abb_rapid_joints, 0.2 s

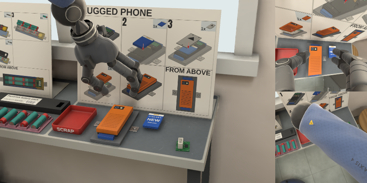R joints 125 34 -122 117 -60 -5 -139, 800 -138 113, 43 5 -90, 57 -79 23, 70, tips 0 -47 176, 15 45 178, -15 45 178. Torso joints 522. Camera 402 -872 533, 47 75 -46, 83 -55 -4
MoveAbsJ [124.5,33.5,-122.4,116.6,-59.5,-4.9,-138.8], vmax, fine, tool0;
g_MoveTo 69.9;
Set_thumb [0.0,-47.0,176.5];
Set_index [15.2,45.4,177.8];
Set_middle [-15.2,45.4,177.8];
Set_torso [521.6];

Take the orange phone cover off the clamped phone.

MoveAbsJ [124.2,33.4,-122.4,115.7,-59.7,-3.3,-139.3], vmax, fine, tool0;
g_MoveTo 70.2;
Set_thumb [0.0,-47.0,176.2];
Set_index [15.2,45.8,177.6];
Set_middle [-15.2,45.8,177.6];
